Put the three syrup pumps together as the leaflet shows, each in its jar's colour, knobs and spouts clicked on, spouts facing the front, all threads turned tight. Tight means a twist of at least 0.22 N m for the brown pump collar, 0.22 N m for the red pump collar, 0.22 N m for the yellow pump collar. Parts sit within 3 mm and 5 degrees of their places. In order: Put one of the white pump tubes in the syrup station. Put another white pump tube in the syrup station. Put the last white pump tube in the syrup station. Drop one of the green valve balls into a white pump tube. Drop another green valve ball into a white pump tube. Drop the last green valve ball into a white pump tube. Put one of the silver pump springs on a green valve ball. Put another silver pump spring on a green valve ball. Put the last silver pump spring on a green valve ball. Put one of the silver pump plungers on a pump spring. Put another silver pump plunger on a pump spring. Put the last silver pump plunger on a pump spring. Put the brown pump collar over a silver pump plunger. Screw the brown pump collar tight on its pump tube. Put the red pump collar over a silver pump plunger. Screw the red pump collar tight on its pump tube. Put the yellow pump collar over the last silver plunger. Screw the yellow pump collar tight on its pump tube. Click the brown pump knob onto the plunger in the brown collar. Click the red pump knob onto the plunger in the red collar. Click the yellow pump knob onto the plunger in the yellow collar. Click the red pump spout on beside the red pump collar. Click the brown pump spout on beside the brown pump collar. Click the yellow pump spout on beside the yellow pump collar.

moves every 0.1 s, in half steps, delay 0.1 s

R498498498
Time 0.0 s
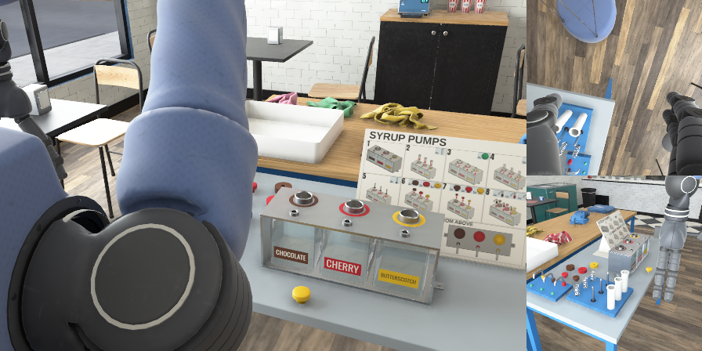C526 R377601472500600500403500523152t500408677i515590678m485590678e482490448

R498498498
hold
Re500500504
hold
R498500498e499498508
Re499496510
Re501494510
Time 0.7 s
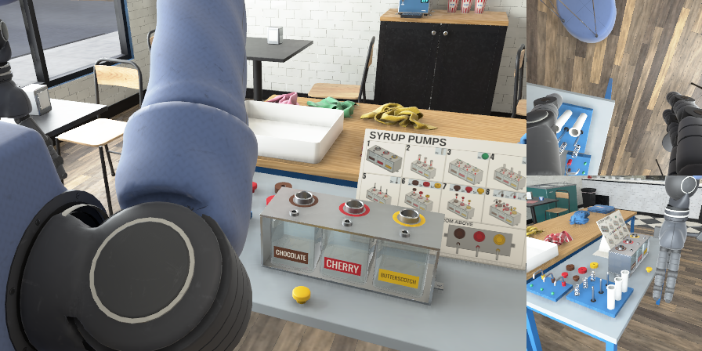C526 R377601472500600500403499523152t500408677i515590678m485590678e482488449

Re501494510
Re499494510
Re499492512
Re499490512
Re499490514
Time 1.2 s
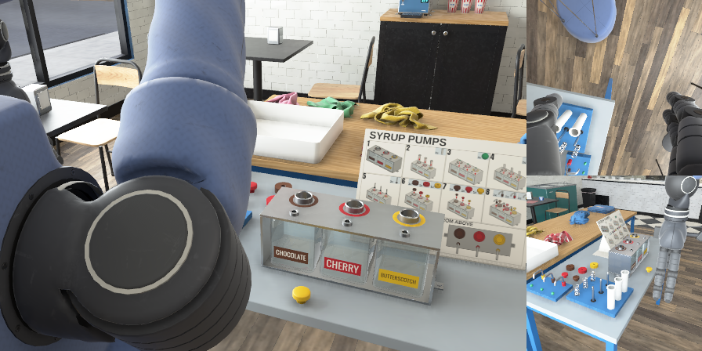C526 R377601472500600500403500523152t500408677i515590678m485590678e481485452

Re499490514
Re497488514
Re497488514
Re497488516
Re497486516
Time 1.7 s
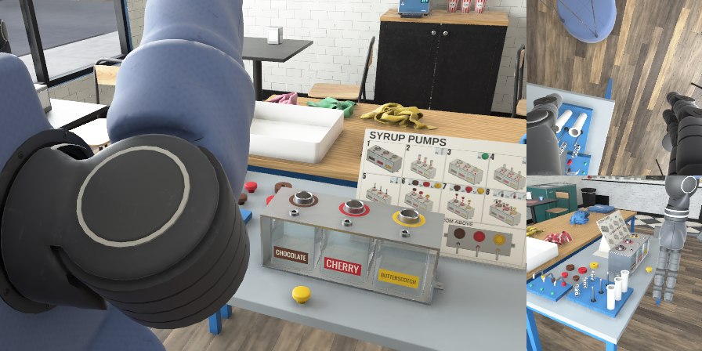C526 R377601472500600500403500523152t500408677i515590678m485590678e480482455

Re497484516
Re497486516
R500500496e497486516
Re495486514
Re495486514
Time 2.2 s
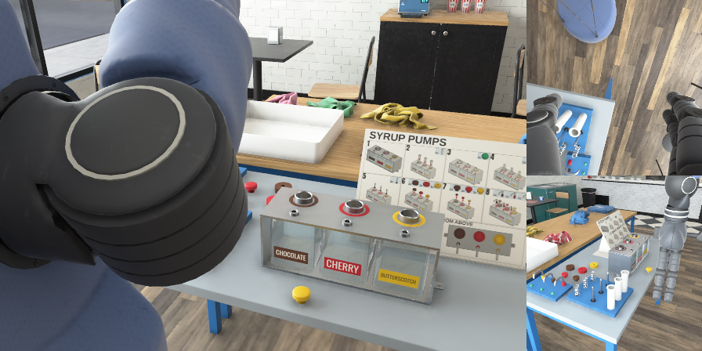C526 R377601472500600500403500523152t500408677i515590678m485590678e479477459

Re495488514
Re495488514
Re495488514
Re495486514
Re495486512
